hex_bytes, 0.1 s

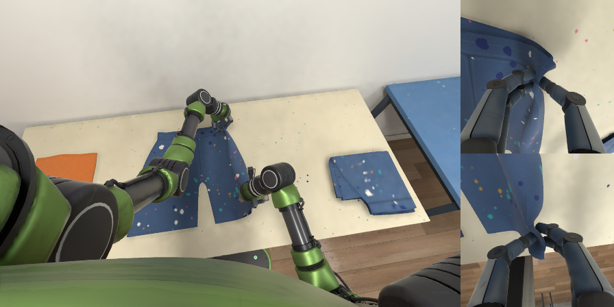R 84 792 207, 9 100 2, 98 -9 15, 0, tips 0 -6 143, 12 6 147, -12 13 142. L -32 856 573, 9 100 2, 94 -9 32, 0, tips 0 8 145, 12 -10 146, -12 -8 146. Base. Head 12 63. Camera 1724, 0 89 45, 100 0 0

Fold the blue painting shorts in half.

80378B7957D27F77FFFEC8008008008008008008008008008027DC7CB7EC7F9813FFF800800800800800800800800800800800800800800
